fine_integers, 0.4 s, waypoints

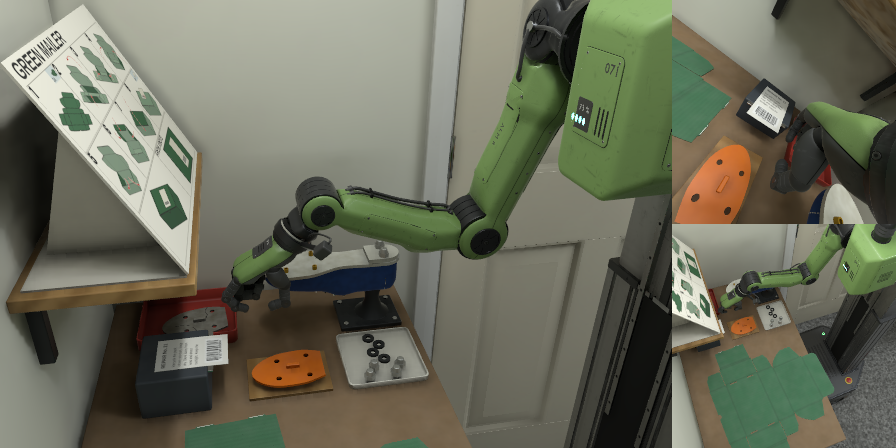R 542 -210 891, 0 -6 -100, 100 -9 0, 18, tips 17 23 107, 17 70 108, 7 44 74, -10 40 66. Base. Camera 598 630 1494, -20 -86 -46, -98 22 0
54158,-20969,89124,22901,20910,-591,1839,1686,2336,10654,1687,6993,10804,669,4356,7361,-982,4040,6612,0,0,0

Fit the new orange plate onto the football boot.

49842,-16727,84710,22895,21611,132,1852,1618,2320,10648,1685,6997,10799,670,4356,7371,-980,4040,6621,-1,0,1
